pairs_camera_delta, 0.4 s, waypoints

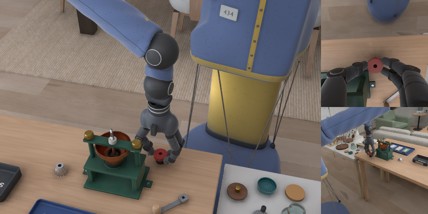R -2 138 1164, 1 74 67, 93 23 -27, 33, tips 0 -28 176, 15 27 178, -15 28 178. Camera 925, 0 -74 -67

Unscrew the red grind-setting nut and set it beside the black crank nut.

position x=+0 y=+6 z=+7 rotation rx=-0.1 ry=+0.0 rz=+0.0 grip=-15 thumb thumb_x=+0 thumb_y=+13 thumb_z=-5 index index_x=+0 index_y=-10 index_z=-3 middle middle_x=+0 middle_y=-10 middle_z=-3
